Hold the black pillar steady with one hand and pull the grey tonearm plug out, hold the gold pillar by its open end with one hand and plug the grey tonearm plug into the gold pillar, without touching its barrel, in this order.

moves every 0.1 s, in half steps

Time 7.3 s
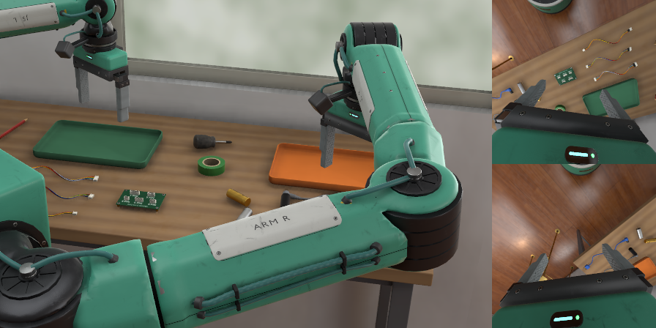C529 R545665530500600499427501568110e545622437 L434677615501600500427500569110e343634595

R500498497 L500498497
R500502497 L500502497
R500514497e498518506 L500512497e506516502
R500528497e498534506 L500528497e506532502
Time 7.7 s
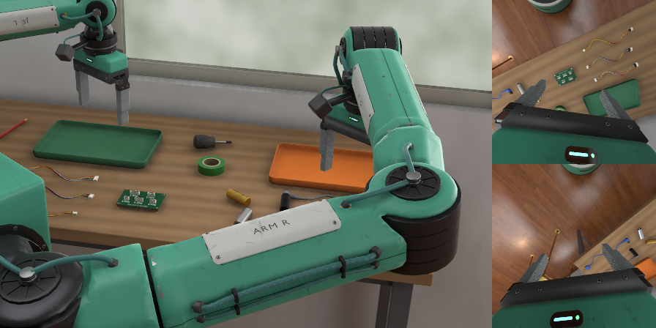C529 R545667530500600499427501568110e545624437 L434680615501600500427500569110e344635595

R500540497e498544506 L500540497e506544502
R498548499e499548504 L501548498e506548502
R498552499e499550504 L500550497e504548501
R500548497e499548504 L500546497e504546501
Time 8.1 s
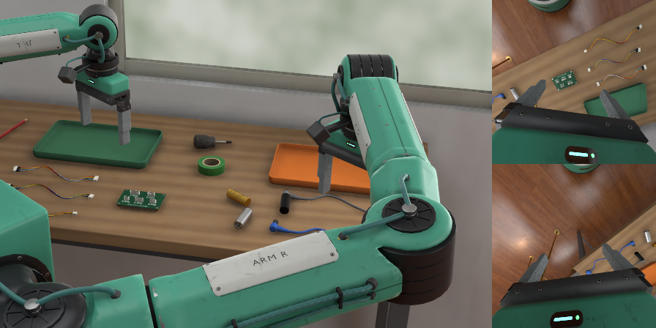C529 R545678530500600499427501568110e546634437 L435691615501600500427500569110e344645595

R500542497e499548504 L498542499e504546501
R498538496e499544504 L500538497e504544501
R500536497e499540504 L500536497e506540502
R500532497e499536504 L500530497e506534502
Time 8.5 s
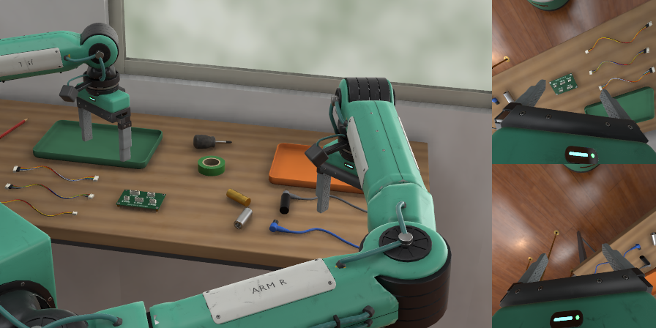C529 R545687530500600499427501568110e546643437 L434699615501600500427501569110e343655595

R500528497e498532506 L500528497e504532501
R500532497e498536506 L500534497e504536501
R500532497e498538506 L500532497e504538501
R498524499e498534506 L498522499e507534500
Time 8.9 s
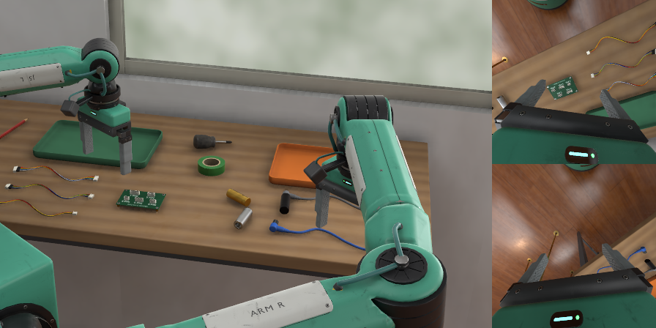C529 R545694530500600499427501568110e546650437 L434707615501600500427500569110e344662595

hold
hold
hold
hold
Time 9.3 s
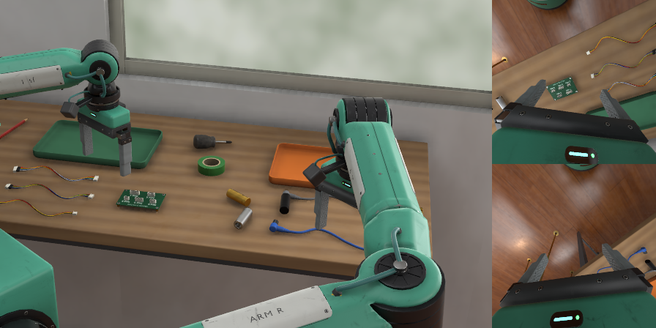C529 R545694530500600499427501568110e545652438 L434707615501600500427500569110e344664595

hold
L504500498501494498460
L510500497501488498460
L520500497504476498460
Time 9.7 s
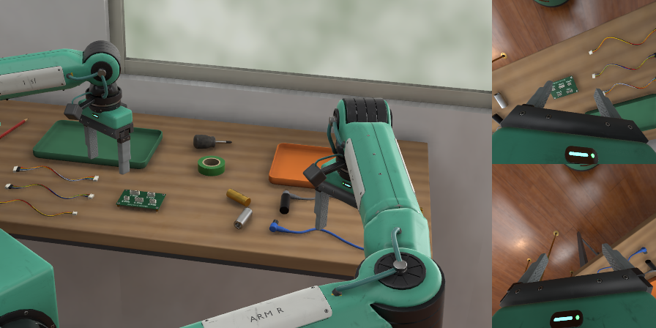C529 R545694530500600499427501568110e545652438 L436707615501600501423501564073e344664595

L528500498506464495460
L534502500509456494500
L539502501509452494500
L542502501508448493500
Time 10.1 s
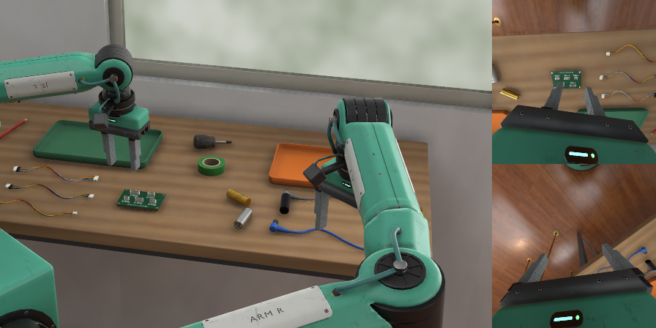C529 R545695530500600499427501568110e545652438 L444708615504600507406501534044e350665596

L542502501508448493500
L542502501510448493500
L542502501510448493500
L540502499508448493500
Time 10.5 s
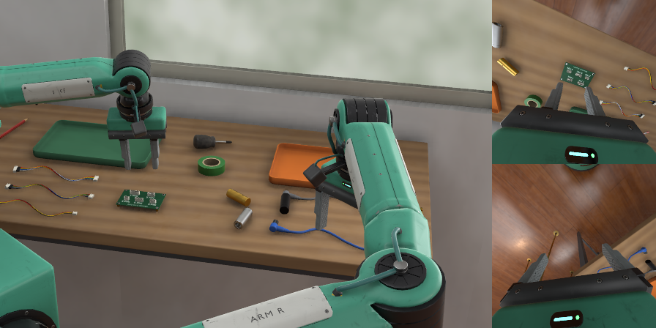C529 R545695530500600499427501568110e545652438 L453709616505599515400505495044e357665596

L542502501508448493500e546494499
L542502501510448493500
R500498497 L542500501510448493500
L540500499509448491500
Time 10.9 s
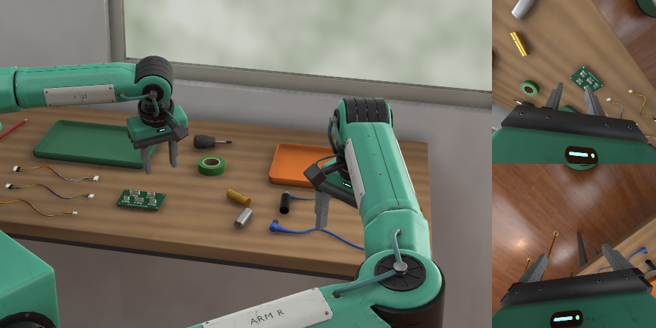C529 R545694530500600499427501568110e545653438 L463710617502597523411512457044e368664596

L539502501508448493500
L539502501508448493500
L542502501510446493500
L542502501510448493500
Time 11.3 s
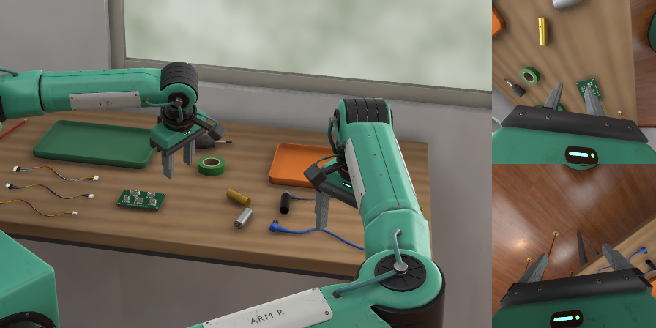C529 R545695530500600499427501568110e545653438 L472711617496596528435519426044e379664595

L540502499509448491500
L542502501507448488500
L543502499506450485500
L543502499504450481500
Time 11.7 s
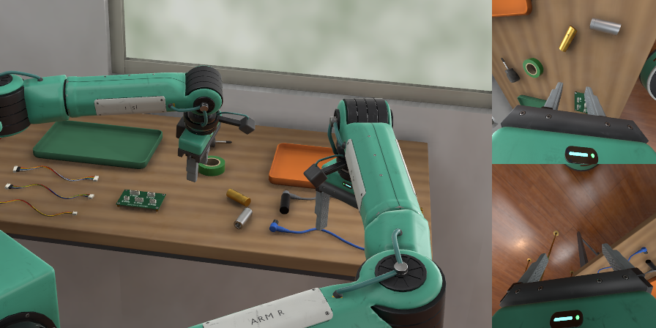C529 R545695530500600499427501568110e545653438 L481712618494595530470527408044e391665592

L544502500502450477500
L547502500503448472500
L547502500503450472500
L547502500503452472500
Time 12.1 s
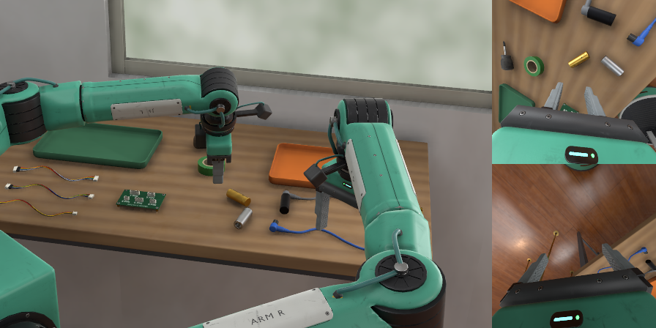C529 R545695530500600499427501568110e545653437 L492712618501595530513530405044e398667589

L547504500503450472500
L544504500503450472500
L544500500502450470500
L547500500502450470500
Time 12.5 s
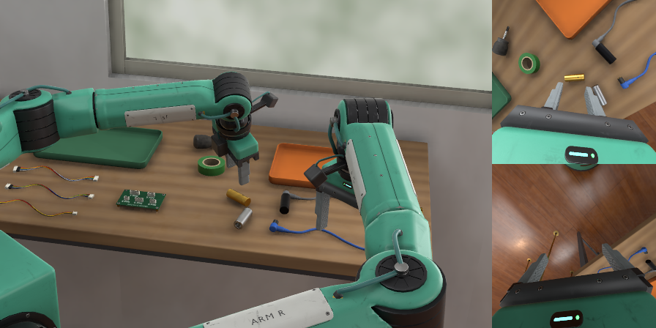C529 R545695530500600499427501568110e545653437 L502713619509594533553524419044e404670586

L546502501503450472500
L544502500503450472500
L546502499504450471500
L546502501504450471500
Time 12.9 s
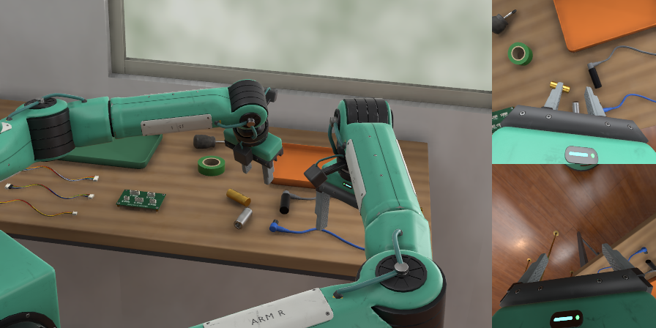C529 R545695530500600499427501568110e545653437 L513714619514591540583511446044e412672582

L546502501503450472500
L544502500501450471500
L543506499503452472500
L534512500502460477500
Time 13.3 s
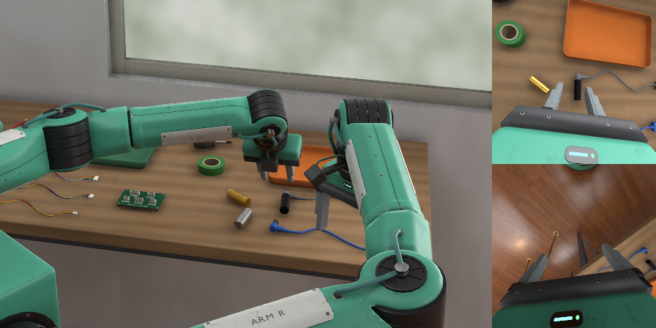C529 R546695530500600499427501568110e545653437 L523716619516587546598493479044e421673575

L526518499502472484500
L513518499501482488500
L503514500502492494500
L498506499
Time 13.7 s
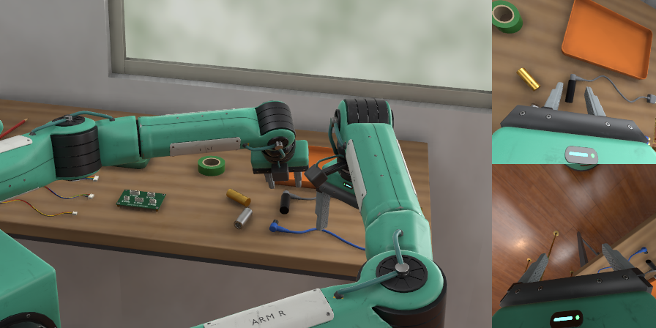C529 R546695530500600499427501568110e545653437 L526720620517586549599486491044e425676572

L498502499500500500500
hold
hold
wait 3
L494496498
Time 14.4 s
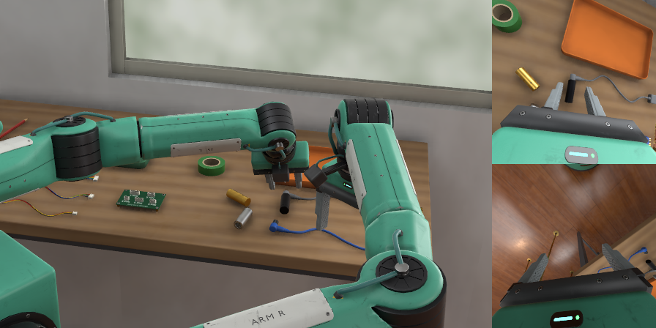C529 R546695530500600499427501568110e545653437 L526720620516586549599486491044e426676572

hold
hold
L497496498
hold
hold
